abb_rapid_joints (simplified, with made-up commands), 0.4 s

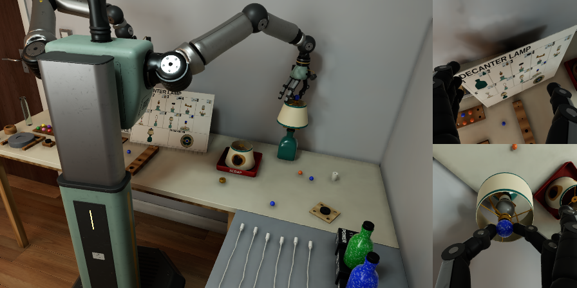R joints -42 137 -15 59 -38 60 -24, 498 -708 329, 1 1 -100, -60 80 0, 20, tips 0 -20 144, 23 82 144, 0 18 146, -23 79 145. L joints 123 28 -102 125 -63 -6 -112, 515 0 384, 49 -30 -82, -52 -86 0, 126, tips 0 73 145, 23 -71 147, 0 -71 146, -23 -71 147. Torso joints 753. Base. Camera -949 -519 826, 87 11 -48, 15 -99 5
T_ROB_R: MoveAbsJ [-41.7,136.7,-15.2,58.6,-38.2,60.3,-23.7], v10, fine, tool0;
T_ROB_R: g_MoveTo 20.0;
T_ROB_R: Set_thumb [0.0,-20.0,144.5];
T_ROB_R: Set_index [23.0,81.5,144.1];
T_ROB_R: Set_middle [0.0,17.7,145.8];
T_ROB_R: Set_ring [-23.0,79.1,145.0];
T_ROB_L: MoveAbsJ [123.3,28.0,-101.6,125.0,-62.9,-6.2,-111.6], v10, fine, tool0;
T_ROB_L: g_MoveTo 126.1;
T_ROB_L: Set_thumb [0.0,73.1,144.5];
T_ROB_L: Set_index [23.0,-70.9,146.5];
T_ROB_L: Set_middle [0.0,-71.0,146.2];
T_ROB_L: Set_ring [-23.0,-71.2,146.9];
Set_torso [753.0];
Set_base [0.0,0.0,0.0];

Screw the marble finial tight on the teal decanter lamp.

T_ROB_R: MoveAbsJ [-45.6,133.8,-4.2,52.2,-55.9,57.2,13.4], v150, fine, tool0;
T_ROB_R: g_MoveTo 5.0;
T_ROB_R: Set_thumb [0.0,-4.4,138.6];
T_ROB_R: Set_index [23.0,81.2,144.2];
T_ROB_R: Set_middle [0.0,-5.1,135.9];
T_ROB_R: Set_ring [-23.0,79.0,145.1];
T_ROB_L: Set_thumb [0.0,72.8,144.6];
T_ROB_L: Set_index [23.0,-70.6,146.4];
T_ROB_L: Set_middle [0.0,-70.1,146.3];
T_ROB_L: Set_ring [-23.0,-71.8,146.1];
Set_base [-0.1,-0.1,0.0];
